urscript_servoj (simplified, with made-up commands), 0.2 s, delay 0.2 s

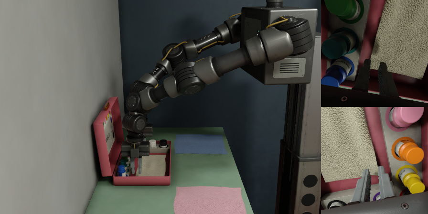R joints 72 -2 -123 42 -55 10 57, 596 -113 42, 0 0 -100, 100 -10 0, 15. L joints 69 -11 -131 23 -54 23 44, 616 99 43, 0 0 -100, -100 9 0, 16. Torso joints 939. Camera 575 1427 723, -5 -95 -30, -100 6 -2
right: servoj([1.2591, -0.0319, -2.1426, 0.7245, -0.9535, 0.1776, 1.0026])
right: rq_move(219)
left: servoj([1.2109, -0.1898, -2.2916, 0.3952, -0.9457, 0.3991, 0.7611])
left: rq_move(217)
set_torso([0.939])

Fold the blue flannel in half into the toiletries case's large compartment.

right: servoj([1.3705, 0.0553, -2.1031, 0.9917, -0.9984, 0.1188, 1.1128])
right: rq_move(212)
left: servoj([1.3313, -0.0278, -2.0530, 0.7853, -1.0612, 0.1457, 0.8216])
